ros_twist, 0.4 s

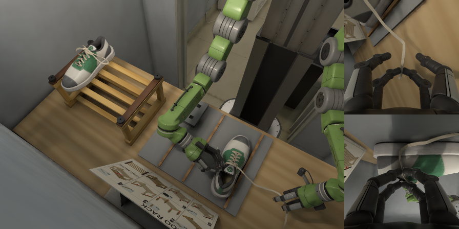R 564 7 93, 2 91 -42, -99 -2 -10, 0, tips 18 -5 144, 18 10 144, -18 7 146, -18 -7 146. L 541 266 68, 29 -42 -86, -75 45 -47, 52, tips 19 38 147, 18 -31 146, -18 -7 143, -18 7 143. Base. Camera 880 50 1024, -39 -30 -87, -55 84 -4

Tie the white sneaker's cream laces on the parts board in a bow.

right_twist: {linear: {x: -0.013, y: -0.023, z: 0.007}, angular: {x: -0.31, y: 0.06, z: -0.02}}
right_gripper: {position: 0.000}
right_thumb: {thumb_x: 0.000, thumb_y: 0.000, thumb_z: 0.000}
right_index: {index_x: 0.000, index_y: 0.000, index_z: 0.000}
right_middle: {middle_x: 0.000, middle_y: 0.000, middle_z: 0.000}
right_ring: {ring_x: 0.000, ring_y: 0.000, ring_z: 0.000}
left_twist: {linear: {x: -0.003, y: 0.001, z: 0.017}, angular: {x: -0.01, y: 0.31, z: 0.09}}
left_gripper: {position: 0.053}
left_thumb: {thumb_x: 0.000, thumb_y: 0.000, thumb_z: 0.000}
left_index: {index_x: 0.000, index_y: 0.000, index_z: 0.000}
left_middle: {middle_x: 0.000, middle_y: 0.000, middle_z: 0.000}
left_ring: {ring_x: 0.000, ring_y: 0.000, ring_z: 0.000}
cmd_vel: {linear: {x: 0.000, y: 0.000}, angular: {z: 0.000}}
